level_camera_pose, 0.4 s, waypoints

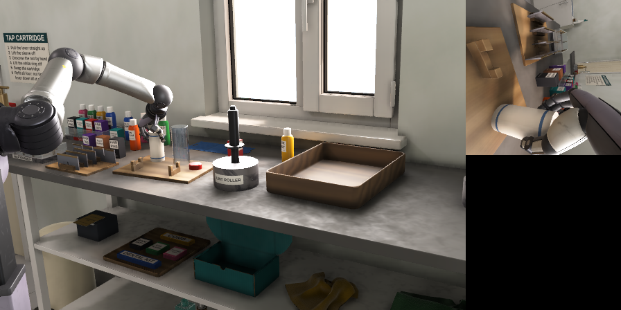R -273 426 1714, 25 86 45, -87 0 48, 42, tips 13 10 105, 18 65 105, 3 64 106, -10 60 103. Base. Camera 509, -1 28 96, 100 4 0
R432606678525586545413500548042t500500500i500500500m500500500r500500500 B500500500

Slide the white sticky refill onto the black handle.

R432604679525586545413500548025t501519497i499489499m500493498r500497500
